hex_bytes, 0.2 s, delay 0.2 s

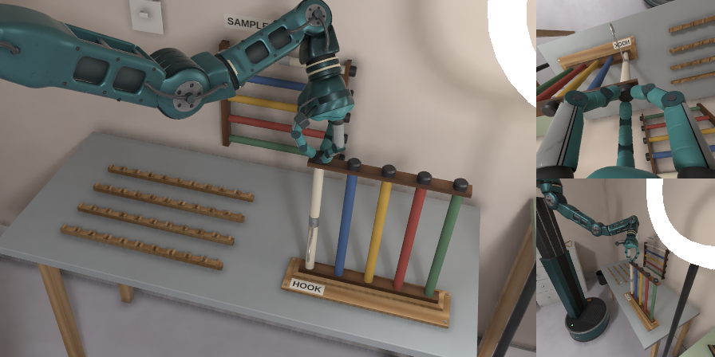R 114 687 900, 0 100 0, -49 0 87, 17, tips 0 -17 152, 15 9 152, -14 8 152. Base. Camera 1759, 1 64 76, 100 -2 0

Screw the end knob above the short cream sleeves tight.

7FE8007F17E681230CD828007C480682C81A7FC7C881A807800800800
